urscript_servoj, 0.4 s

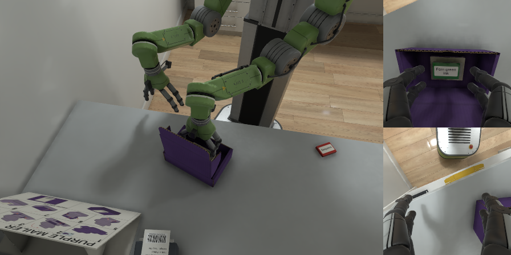R joints 10 -24 66 66 134 141 28, 449 -230 894, 0 14 -99, 0 99 14, 126, tips 19 -75 146, 18 76 146, -18 76 146, -18 -75 146. L joints -23 10 49 43 44 -125 -23, 541 -2 884, 1 0 -100, -1 100 0, 88, tips 18 52 147, 18 -52 147, -18 -52 146, -18 52 146. Torso joints 752. Base. Camera 929 237 1643, -47 -33 -82, -53 84 -3
servoj([0.1796, -0.4152, 1.1489, 1.1540, 2.3306, 2.4626, 0.4856]) # right
rq_move(0) # right
set_thumb([0.019, -0.075, 0.146]) # right
set_index([0.018, 0.076, 0.146]) # right
set_middle([-0.018, 0.076, 0.146]) # right
set_ring([-0.018, -0.075, 0.146]) # right
servoj([-0.4084, 0.1716, 0.8466, 0.7425, 0.7622, -2.1764, -0.3929]) # left
rq_move(76) # left
set_thumb([0.018, 0.052, 0.147]) # left
set_index([0.018, -0.052, 0.147]) # left
set_middle([-0.018, -0.052, 0.146]) # left
set_ring([-0.018, 0.052, 0.146]) # left
set_torso([0.752])
set_base([0.000, 0.000, 0.0000])

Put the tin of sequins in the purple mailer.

servoj([0.1790, -0.4099, 1.1452, 1.1506, 2.3317, 2.4603, 0.4877]) # right
set_index([0.018, 0.075, 0.146]) # right
servoj([-0.2765, -0.0985, 1.0520, 0.9155, 0.8976, -2.3812, -0.3897]) # left
rq_move(75) # left
set_thumb([0.018, 0.052, 0.146]) # left
set_index([0.018, -0.053, 0.147]) # left
set_middle([-0.018, -0.053, 0.146]) # left
set_base([0.000, 0.000, 0.0003])
